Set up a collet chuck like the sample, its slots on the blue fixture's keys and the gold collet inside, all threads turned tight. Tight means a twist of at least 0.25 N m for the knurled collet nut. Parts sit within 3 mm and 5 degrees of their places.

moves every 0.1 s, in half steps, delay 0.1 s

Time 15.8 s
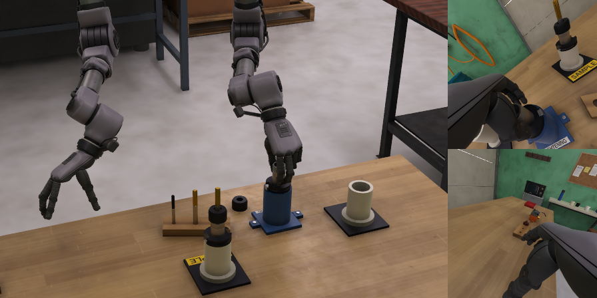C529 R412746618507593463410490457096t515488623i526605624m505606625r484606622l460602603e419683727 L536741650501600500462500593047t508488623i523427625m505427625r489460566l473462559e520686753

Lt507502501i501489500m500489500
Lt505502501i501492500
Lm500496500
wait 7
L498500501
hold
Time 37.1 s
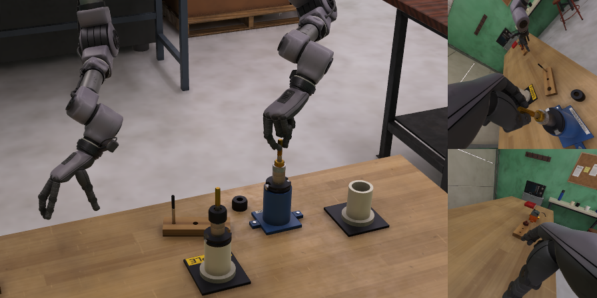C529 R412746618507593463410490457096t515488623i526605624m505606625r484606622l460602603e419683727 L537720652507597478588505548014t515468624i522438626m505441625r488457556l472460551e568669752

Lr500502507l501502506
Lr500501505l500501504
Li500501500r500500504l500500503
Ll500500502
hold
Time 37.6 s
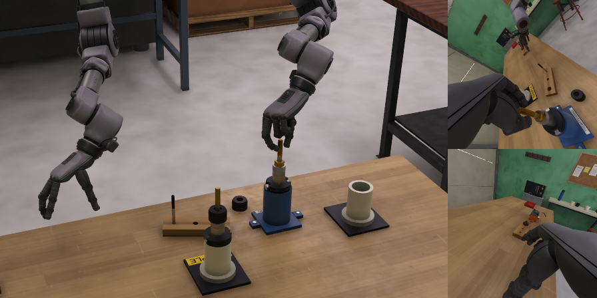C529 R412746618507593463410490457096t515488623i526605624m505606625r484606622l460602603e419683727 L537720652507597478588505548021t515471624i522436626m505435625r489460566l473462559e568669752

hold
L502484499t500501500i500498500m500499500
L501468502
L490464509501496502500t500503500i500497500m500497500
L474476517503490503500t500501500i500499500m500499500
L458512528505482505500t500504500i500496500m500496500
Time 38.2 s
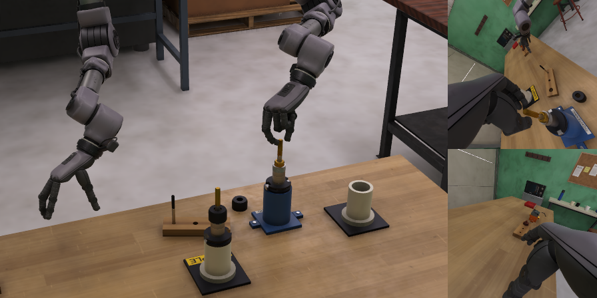C529 R413746618507593463410490457096t515488623i526605624m505606625r484606622l460602603e419683727 L536714653507597478587505549025t515473625i522433626m505433625r489460566l473462559e570667753

L447546535507474504500t500501500i500499500m500499500
L447568535508472506500t500504500i500496500m500496500
L452570531508470506500t500501500i500499500m500499500
L462570527510470506500t500504500i500496500m500496500
L465570524509472504500t500501500i500499500m500499500
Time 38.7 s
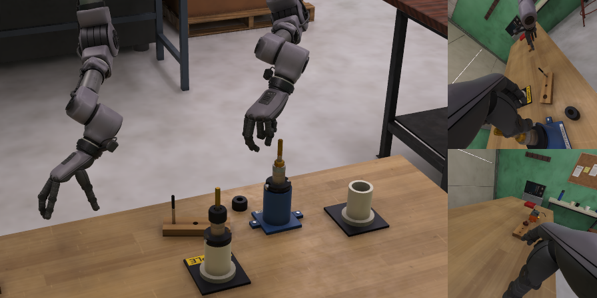C529 R412746618507593463410490457096t515488623i526605624m505606625r484606622l460602603e419683727 L523727661505599486572505569032t515476624i523430626m505430625r489460566l473462559e541680764

L468572519507472504500t500504500i500496500m500496500
L470574518507472504500t500501500i500499500m500499500
L474578517508470506500t500504500i500497500m500496500
L477582516508470506500t500501500i500500499m500499500
L484580510507474504500t500504500i500496500m500497500
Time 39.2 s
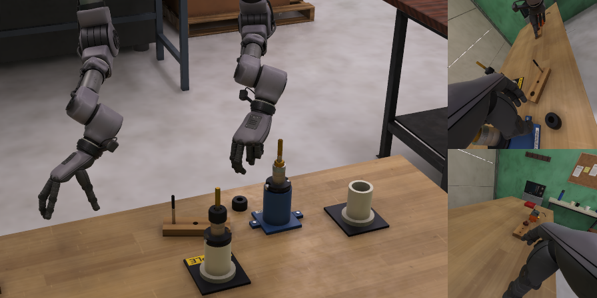C529 R412746618507593463410490457096t515488623i526605624m505606625r484606622l460602603e419683727 L515747666502600495552503585040t515480624i523426626m505425625r489460566l473462559e522683767

L489572507507480502500t500501500i500499500m500499500
L495558503505484503500t500504500i500496500m500496500
L497544503502488501500t500507500i501494500m500494500
L500524500t500508500i501493500m500493500
L499508498500498500500
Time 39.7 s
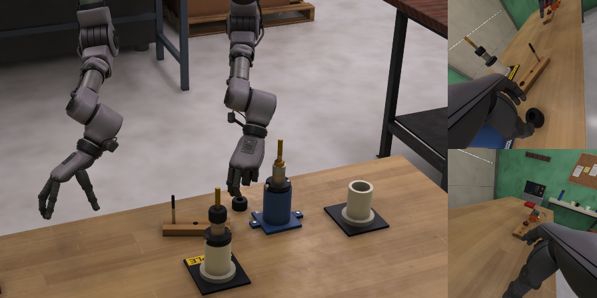C529 R412746619507593463410490457096t515488623i526605624m505606625r484606622l460602603e419683727 L513762668500600500538500592052t514486625i523420625m505420625r489460566l473462559e517684764

hold
L500500500i500499500
L501502502
L501512502
L500522500t501498500i500502500m500502500
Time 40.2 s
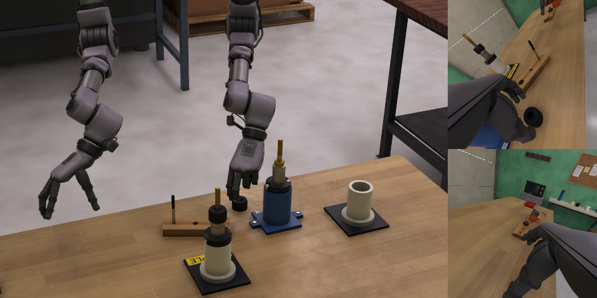C529 R412746618507593463410490457096t515488623i526605624m505606625r484606622l460602603e419683727 L513764668500600500538500592059t514490624i524417625m505416625r489460566l473462559e517684763

L499530498t501495500
L500534500t501487499i500506500m500506499r500500498l500500498
L500532500t500498500i500502500m500502500r500500501l500500501
L500528500t500492499i500506499m500505499r500500499l500501500
L500516500t500504500i500499500m500499501r500500501l500500501
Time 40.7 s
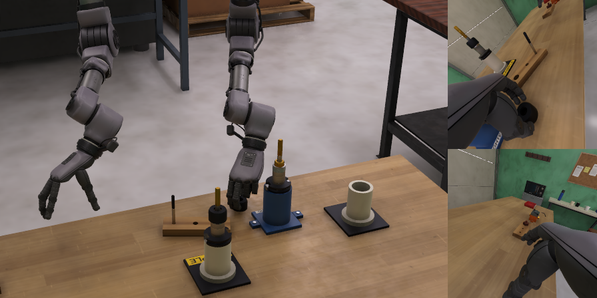C529 R412746618507593463410490457096t515488623i526605624m505606625r484606622l460602603e419683727 L513772668500600500538500592046t515482624i523422625m505421625r489460565l473463559e516685760

Lt500504500
hold
Lt500498500i500502500m500502500
Lt500495500i500505500m500505500
Lm500505500
Lt500496500i500505500m500505500
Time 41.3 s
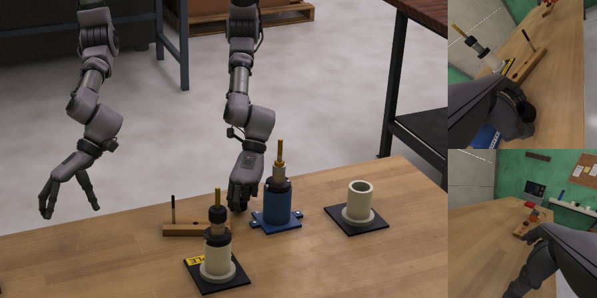C529 R412746618507593463410490457096t515488623i526605624m505606625r484606622l460602603e419683727 L513772668500600500538500592044t515482624i523424625m505424626r489460566l473462559e517685760

Lt500496500i500505500m500505500
Li499505500m500506500
Lt500501500i500501500m500501500
Lt501484497i499507498m500507497r500500499l500500499
Lt503468490i499515496m500514494r500500497l500500497
Lt504458483i498520494m500520492
Lr500500497l500500498
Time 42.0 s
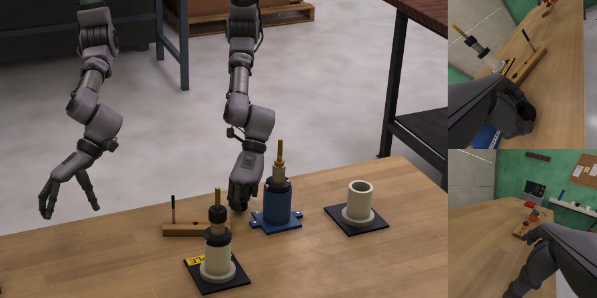C529 R412746619507593463410490457096t515488623i526605624m505606625r484606622l460602603e419683727 L513772668500600500538500592034t515478624i523429625m505429625r489460564l473462557e516685760

Lt505459483i498522493m500522491r500500497l500500498
Ll500500498
Lr500500497l500500498
hold
L500496500r500499497l500499498
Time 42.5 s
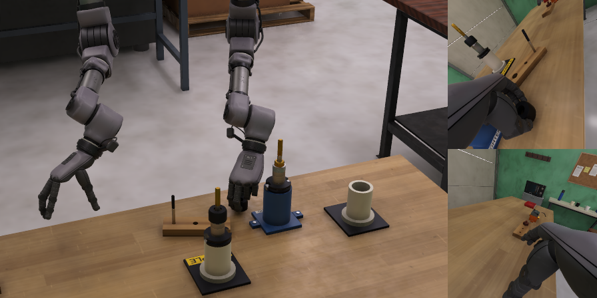C529 R412746618507593463410490457096t515488623i526605624m505606625r484606622l460602603e419683727 L513772668500600500538500592033t515477624i523430625m505429625r489460559l473462554e516685760

L500480500
L502460499
L503432497r500499499l500499498
L507408494
L512392491500498500500
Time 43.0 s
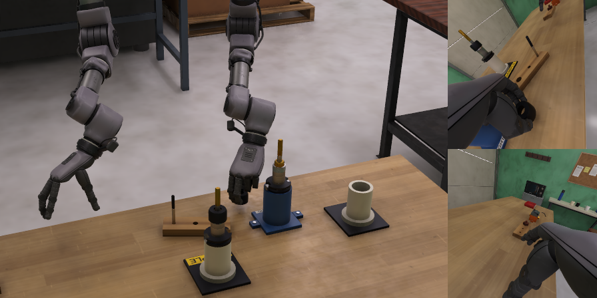C529 R412746619507593463410490457096t515488623i526605624m505606625r484606622l460602603e419683727 L514762667500600500538500592033t515477624i523430625m505429625r488458557l472461552e517684765

L516390490500494500500r500499499l500499499
L519388487500490500500
L521390484500484500500
L524388481500474500500
L526388481500464500500
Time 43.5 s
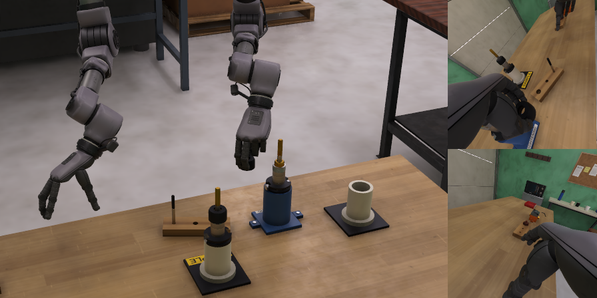C529 R412746618507593463410490457096t515488623i526605624m505606625r484606622l460602603e419683727 L518733664500600500529500596033t515477624i523430625m505429625r488457556l472460550e521683767

L526396481501452502500
L526402481500444500500
L526410481502436499500
L525418479502434499500
L525430479500432500500
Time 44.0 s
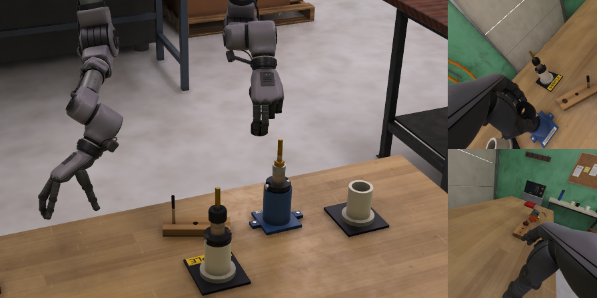C529 R412746619507593463410490457096t515488623i526605624m505606625r484606622l460602603e419683727 L525707660500600500482500598033t515477624i523430625m505429625r488457556l472460550e510686758

L525438479500434500500
L525446479502432499500
L527456476501432498500
L529482476501434498500
L529508476502434499500
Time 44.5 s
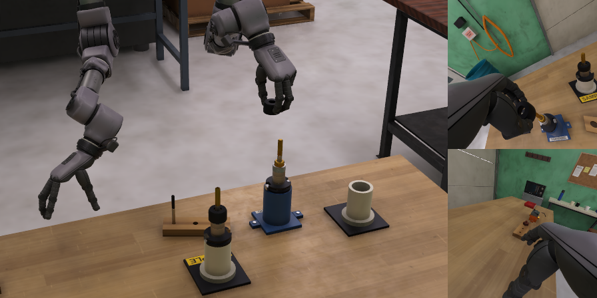C529 R412746618507593463410490457096t515488623i526605624m505606625r484606622l460602603e419683727 L532693655500600499430500571033t515477624i523430625m505429625r488457556l472460550e501686739

L524532481502432499500
L513546488501432498500
L505554495499432498500
L503550497500436500500
L504542499500446500500
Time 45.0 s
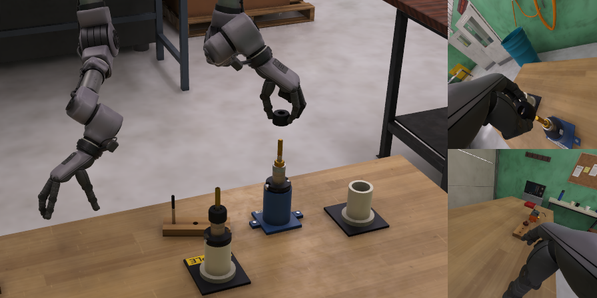C529 R412746619507593463410490457096t515488623i526605624m505606625r484606622l460602603e419683727 L537703652500600500402500518033t515477624i523430625m505429625r488457556l472460550e502685730

L501532498500460500500
L500518500500476500500t507459482
hold
L500500500
hold
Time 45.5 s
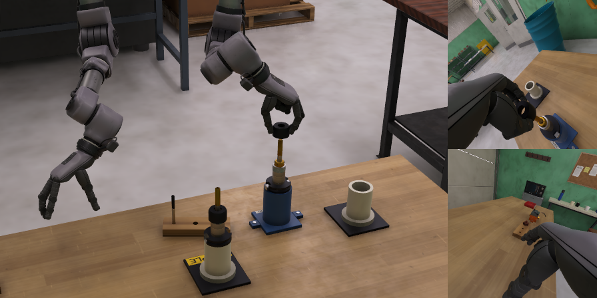C529 R412746618507593463410490457096t515488623i526605624m505606625r484606622l460602603e419683727 L537709652500600500400500493033t516477624i523429625m505429625r488457556l472460550e502685727

L500500500
hold
L500506500
L499520498
L499534498t504459482
L499538498
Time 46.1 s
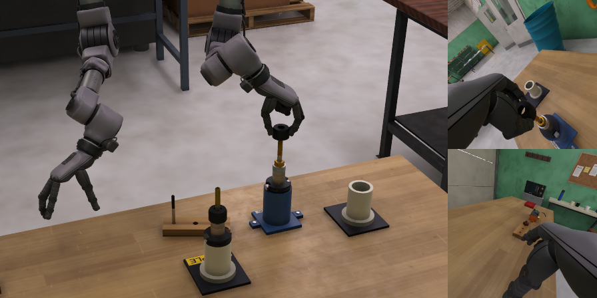C529 R412746618507593463410490457096t515488623i526605624m505606625r484606622l460602603e419683727 L537711651500600500400500493033t517477624i523429625m505429625r488457556l472460550e503685728

L500540500
L500540500
L500542500
L498548501
L498546501
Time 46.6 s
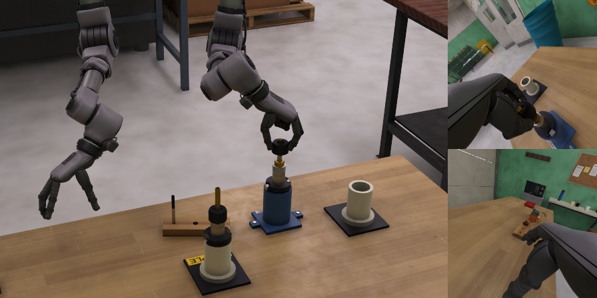C529 R412746618507593463410490457096t515488623i526605624m505606625r484606622l460602603e419683727 L537722651500600500400500493033t516477624i523429625m505429625r488457556l472460550e504686730

L500534500
L502524499
L500522500
L500518500t503459482
hold
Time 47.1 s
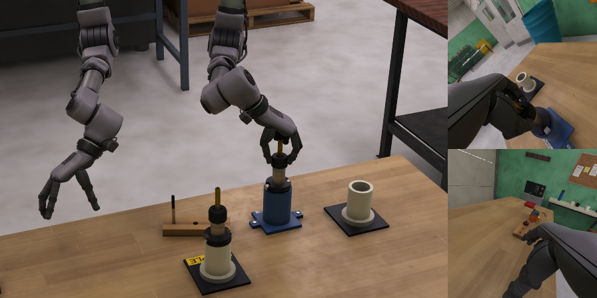C529 R412746619507593463410490457096t515488623i526605624m505606625r484606622l460602603e419683727 L537731651500600500400500494033t516477624i523429625m505429625r488457556l472460550e504686731

hold
hold
L501502502500502500500t502478494i499511498m500511497
L501502502500506500500t501500500i500500501m500501500
L501502502500514500500t500501500i500499500m500499500
